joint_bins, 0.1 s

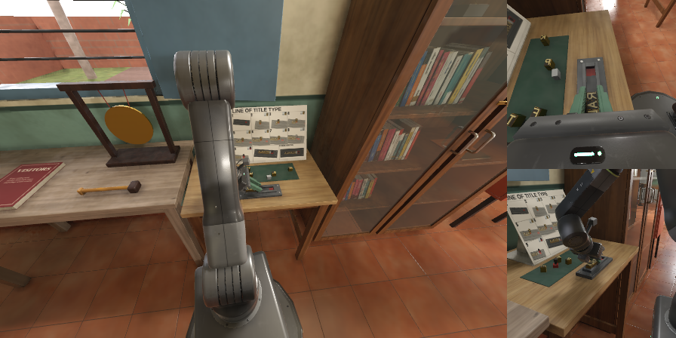R joints 6 36 102 122 -62 130, 415 -172 41, -11 -74 -66, -99 14 0, 20. Torso joints 310. Camera -88 -21 619, 72 -18 -67, -25 -97 0

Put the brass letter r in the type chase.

128 128 128 128 128 128 73 128
